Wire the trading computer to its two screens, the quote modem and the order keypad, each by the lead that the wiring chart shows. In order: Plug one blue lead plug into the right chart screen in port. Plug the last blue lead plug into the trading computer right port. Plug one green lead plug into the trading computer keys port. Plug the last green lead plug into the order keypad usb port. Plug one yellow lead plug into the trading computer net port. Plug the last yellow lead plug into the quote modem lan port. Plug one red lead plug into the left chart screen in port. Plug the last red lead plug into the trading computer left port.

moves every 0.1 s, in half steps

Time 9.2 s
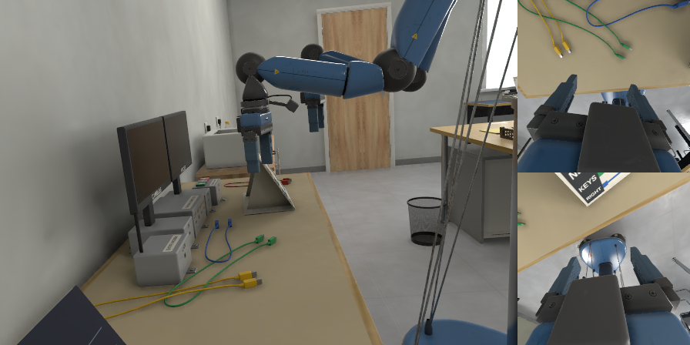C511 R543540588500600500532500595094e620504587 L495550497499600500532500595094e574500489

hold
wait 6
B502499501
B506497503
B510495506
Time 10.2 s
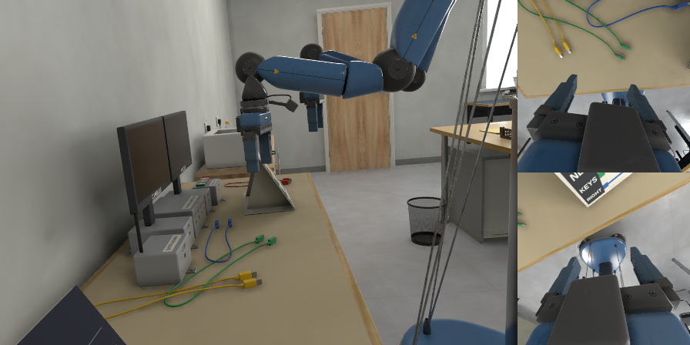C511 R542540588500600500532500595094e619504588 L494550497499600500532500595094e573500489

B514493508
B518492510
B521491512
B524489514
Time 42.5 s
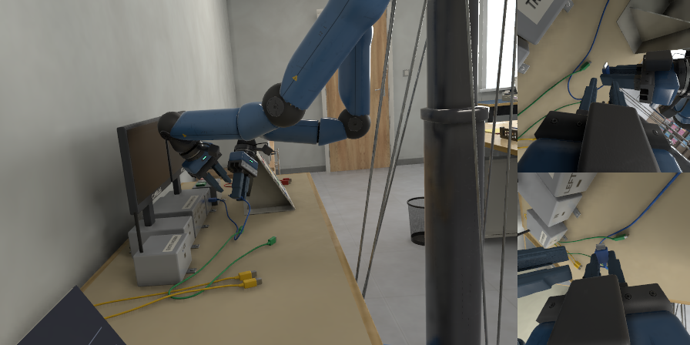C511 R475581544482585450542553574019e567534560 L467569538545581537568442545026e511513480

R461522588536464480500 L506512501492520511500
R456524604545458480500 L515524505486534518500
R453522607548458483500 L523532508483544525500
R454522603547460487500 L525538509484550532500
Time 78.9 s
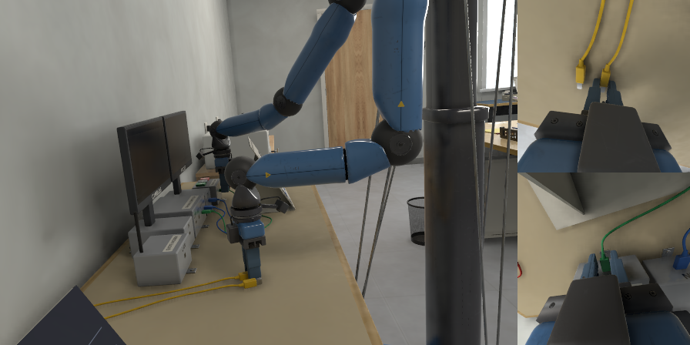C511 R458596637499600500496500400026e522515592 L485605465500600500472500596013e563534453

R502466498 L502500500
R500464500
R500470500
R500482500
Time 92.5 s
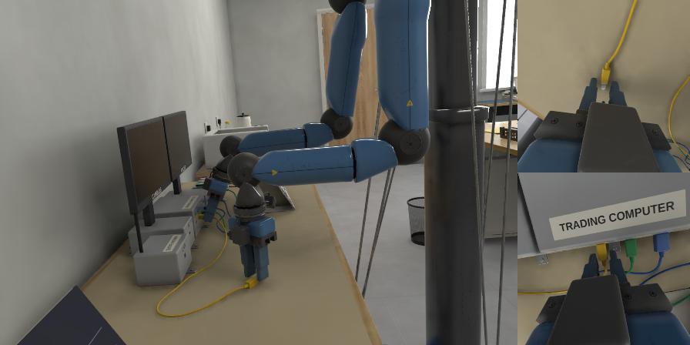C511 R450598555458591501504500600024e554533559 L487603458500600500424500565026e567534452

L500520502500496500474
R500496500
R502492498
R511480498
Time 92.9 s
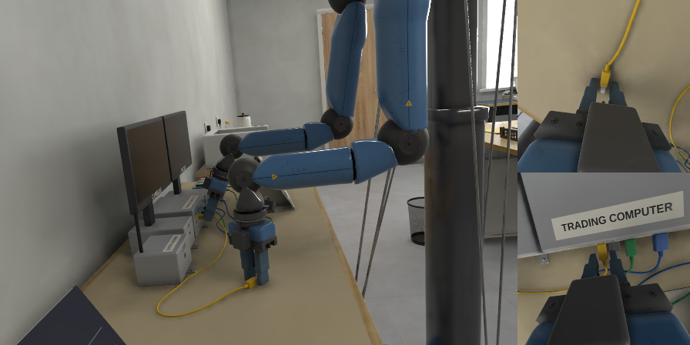C511 R451596555458591501504500600024e554533559 L487605458500600500423500564022e566534452

R516468499
R516466501
R512472500
R506484499
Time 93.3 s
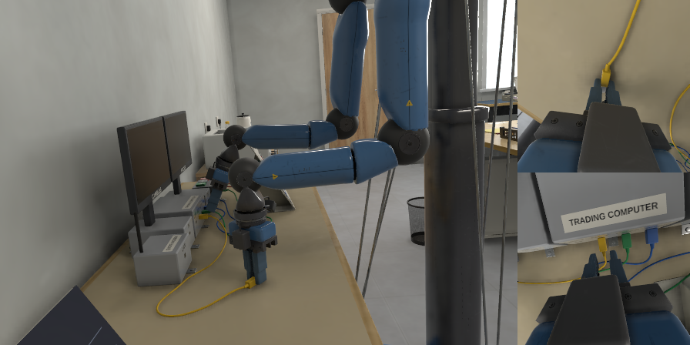C511 R454590555458591501504500600024e558534560 L487605458500600500423500564012e566534452

hold
hold
hold
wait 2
R500500500 L502500500
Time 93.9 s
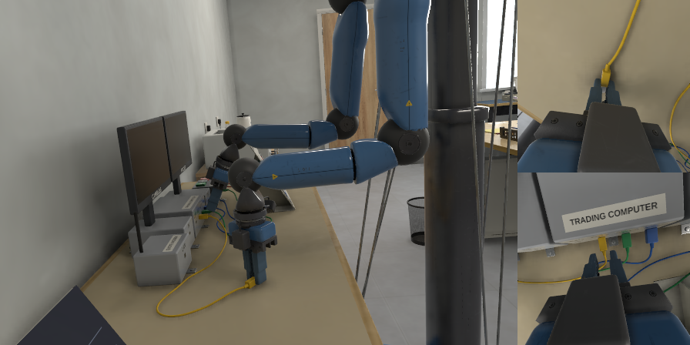C511 R454590555458591501504500600024e558534560 L487605458500600500423500564012e566534452

hold
hold
hold
R513498486498500498520 L500484500
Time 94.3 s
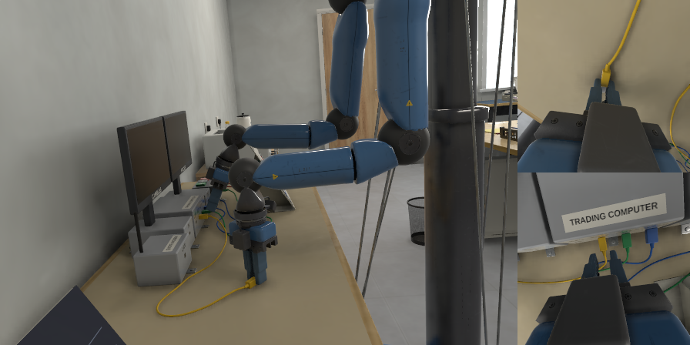C511 R454590554458591501504500600024e558534560 L488605458500600500423500564012e566534452

R527494464494500497500 L500466500
R548486438489500494500 L500448500498496498500
R564482419483500491500 L496438499497488495500
R575480404482500488500 L488450498494474491500
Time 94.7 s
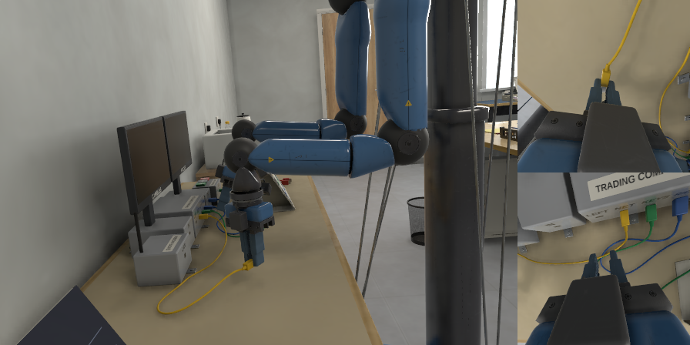C511 R465587540463593493504509599024e564534560 L487593458502600499419502559012e566534452

R578480399480498488500 L480472496491460484500
R579480395480498488500 L476492499490448476500
R577480395480498488500 L473504505491440472500
R559480393477498492500 L474508509493436470500
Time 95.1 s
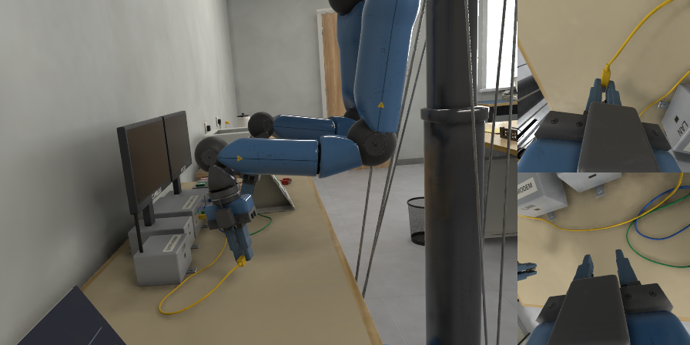C511 R482582517471593479504523597044e571534562 L481592459522598497405522521012e551534454

R533480390474498499500 L479506514496436469500
R497482385471502511500 L480506519500436469500
R467486386470506517500 L481504525504436470500
R452492397474508518500 L481500527508438471500
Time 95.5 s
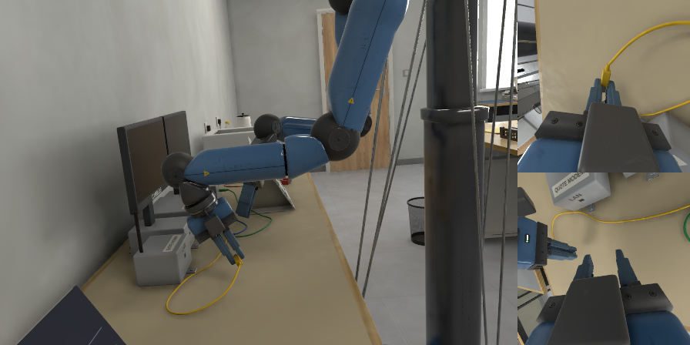C511 R479579493462585462504542591044e568534561 L477593463542590513414544476012e533529454

R453500416479506516500 L478496528511436474500
R468506445486504512500 L480492533515436476500
R481508472 L479490535517436477500
R492504488 L477488534518436479500
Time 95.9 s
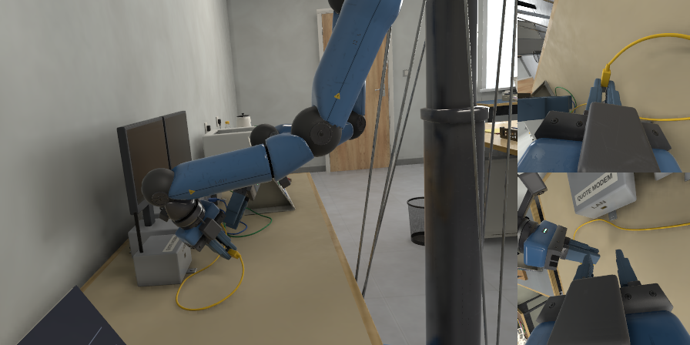C511 R473580482456579457503549587044e563534557 L472592471545578544443563447012e524526450

R498500498498500502500 L473488534520436481500
L470488529524438482500
L468488527527438485500
L467486524529440489500
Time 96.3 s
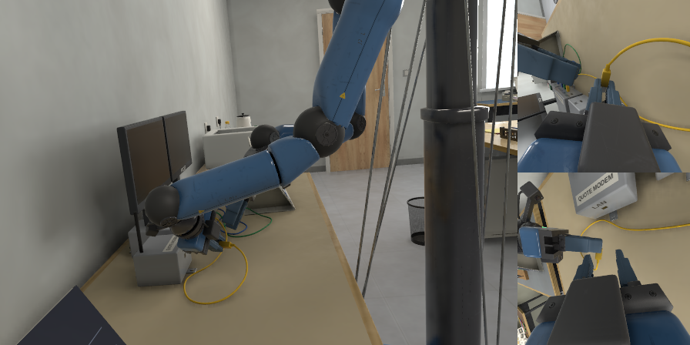C511 R473580482456578456503550586044e563534557 L466589477525562575480579442012e524526446

L467488522526446493500
L475490516519458497500
L484492509513472498500
L493496505506486499500
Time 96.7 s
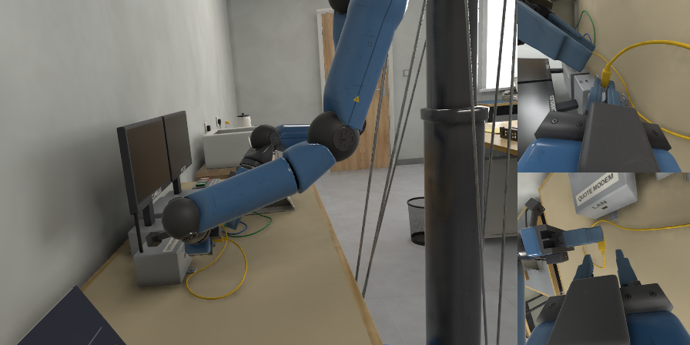C511 R473580482456578456503550586044e563534557 L461587480504551586498586450012e531528446

hold
hold
hold
hold
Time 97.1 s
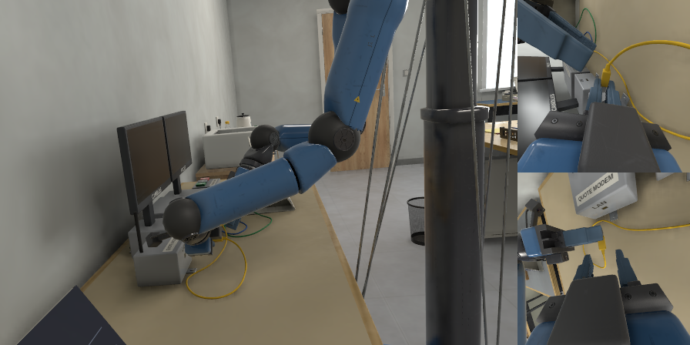C511 R473580482456578456503550586044e563534557 L461587480503550586498586450012e531528446

R495508495
R488520488
R483530483500500498500
R481534480
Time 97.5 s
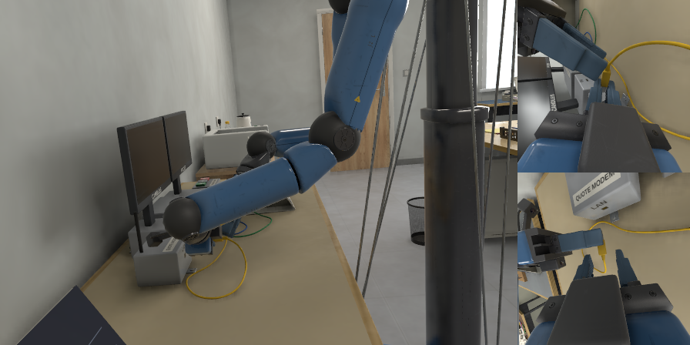C511 R470585480456579456504550587044e560534555 L461587480504551586498586449012e531528446

R485526485
R490516490
R497508495
hold
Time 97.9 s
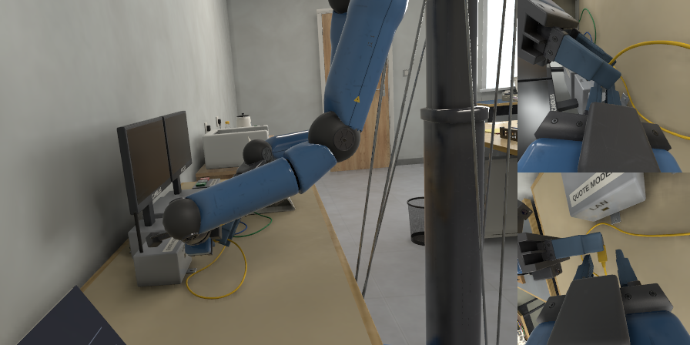C511 R468589478456579456504550587044e557533552 L461587480504551586498586450012e531528446

hold
R500500500500500500460
R500500500500500500460
R500498500500500500460
R500498500
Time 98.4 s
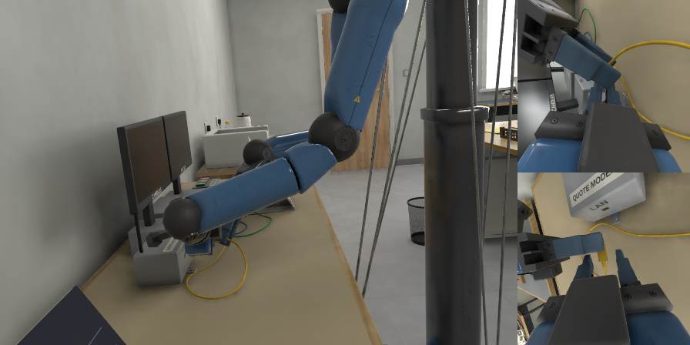C511 R468589478456579456504550587038e557533552 L461587480504551586498586450012e531528446

hold
R500500500500500500469
hold
hold
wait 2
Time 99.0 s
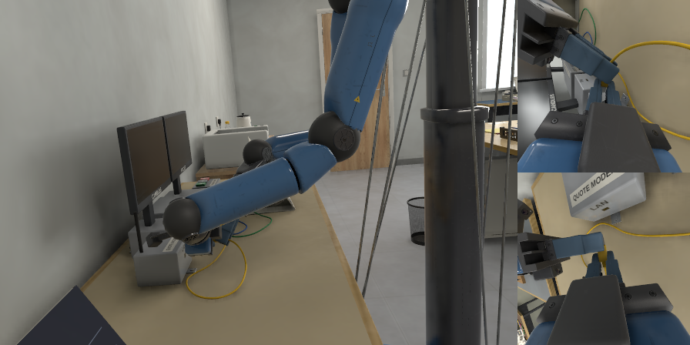C511 R468589478456579456504550587014e556533552 L461587480504551586498586450012e531528446

hold
hold
L500500500500500500514
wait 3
L500498500
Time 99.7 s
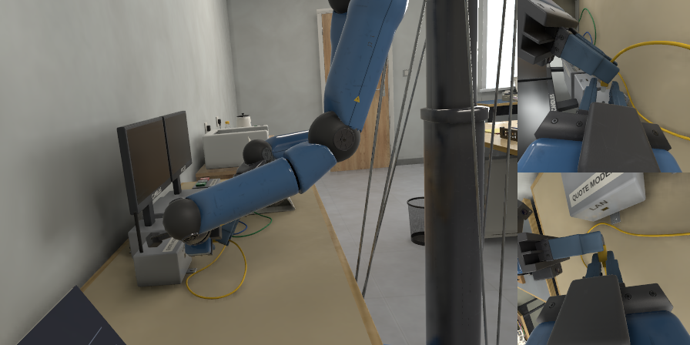C511 R468589478456579457504550587014e556533552 L461587480504551586498586450026e531528446

hold
hold
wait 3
L501498496
L500492488
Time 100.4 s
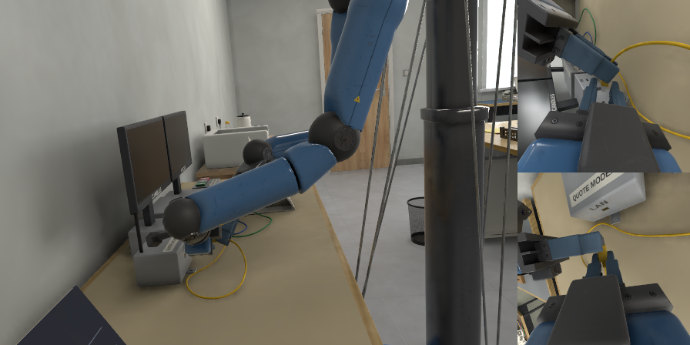C511 R468589478456579456504550587014e556533552 L461587480504551586498586450026e531528446

R498500500504500501500 L502486468498502500500
R496500501510500500500 L505480442494506501500
R489502502525500499500 L508484414483514503500
R481504503543500498500 L519498392471526503500
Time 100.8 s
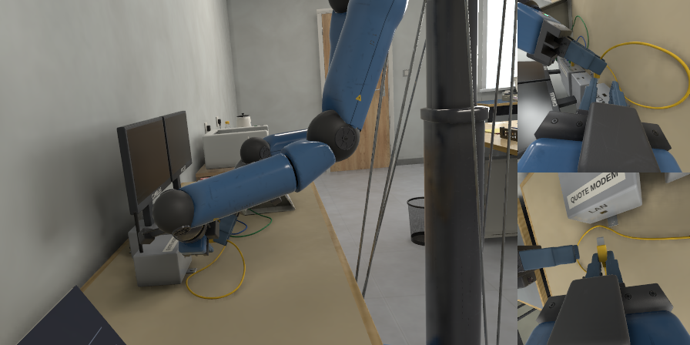C511 R466589478457584467504538593014e554533550 L462584465509558581493581442026e530528442

R473506503553500498500 L525512377462536507500
R471510505553500498500 L527522367455542510500
R473516505543500498500 L532524366453546513500
R475526505527502499500 L538520367454550518500
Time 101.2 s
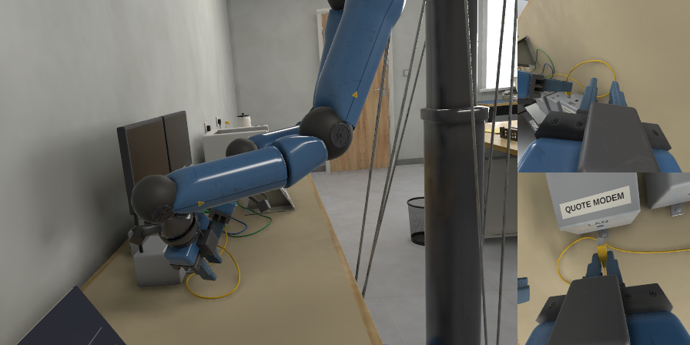C511 R460593479458591499504503600014e542527536 L468588436524582552465557426026e526525437

R481530504512500500500 L547516369458554518500
R487524502504500501500 L555514372462558519500
R494516501 L558508375466562520500
R498508500 L564502380468564520500
